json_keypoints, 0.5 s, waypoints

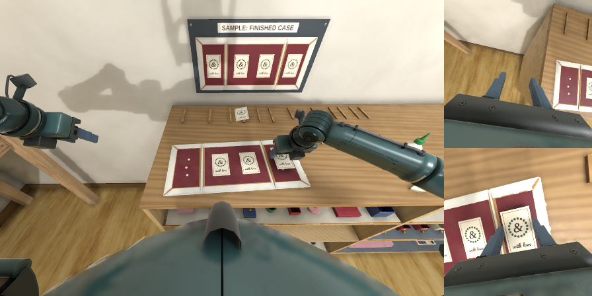R 484 -214 34, 37 4 -93, 8 -100 -1, 60. L 422 375 175, 51 1 -86, 1 -100 -1, 50. Base. Head 0 48. Camera 108 0 485, 67 0 -74, 0 -100 0
{"right": {"points": [440.2, -218.1, 146.0, 481.1, -174.2, 34.7, 487.6, -253.6, 34.3]}, "left": {"points": [361.2, 373.9, 278.3, 422.6, 340.0, 174.8, 422.2, 409.7, 175.2]}, "base": [0.0, 0.0, 0.000], "head": [0.001, 0.837]}

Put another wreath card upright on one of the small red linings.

{"right": {"points": [440.3, -218.7, 129.6, 481.3, -175.3, 18.3, 487.7, -253.6, 17.9]}, "left": {"points": [361.3, 374.0, 278.2, 422.6, 340.1, 174.7, 422.2, 409.8, 175.1]}, "base": [0.0, 0.2, 0.000], "head": [-0.001, 0.837]}
